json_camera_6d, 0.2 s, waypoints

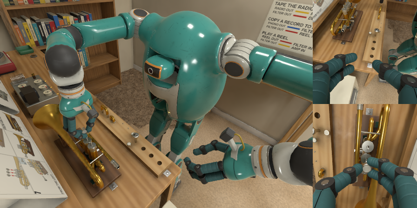R -224 84 528, -6 77 63, -58 49 -65, 6, tips 0 -12 145, 12 12 147, -12 12 147. L 101 141 438, -67 19 72, 56 -51 65, 28, tips 0 21 146, 12 -21 147, -12 -26 147. Base. Camera 1397, 6 -77 -63
{"right": {"position": [-0.224, 0.084, 0.528], "rotation": [0.814, 0.407, -0.414, -0.577, 0.488, -0.655], "gripper": 0.006, "thumb": [0.000, -0.012, 0.145], "index": [0.012, 0.012, 0.147], "middle": [-0.012, 0.012, 0.147]}, "left": {"position": [0.101, 0.141, 0.438], "rotation": [-0.488, -0.841, -0.233, 0.561, -0.508, 0.654], "gripper": 0.028, "thumb": [0.000, 0.021, 0.146], "index": [0.012, -0.021, 0.147], "middle": [-0.012, -0.026, 0.147]}, "base": [0.000, 0.000, 0.000]}

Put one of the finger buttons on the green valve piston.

{"right": {"position": [-0.224, 0.089, 0.532], "rotation": [0.814, 0.407, -0.414, -0.577, 0.489, -0.654], "gripper": 0.000, "thumb": [0.000, -0.003, 0.141], "index": [0.012, 0.004, 0.144], "middle": [-0.012, 0.004, 0.144]}, "left": {"position": [0.101, 0.140, 0.438], "rotation": [-0.488, -0.841, -0.232, 0.561, -0.506, 0.655], "gripper": 0.028, "thumb": [0.000, 0.021, 0.146], "index": [0.012, -0.022, 0.147], "middle": [-0.012, -0.027, 0.148]}, "base": [0.000, 0.000, 0.000]}
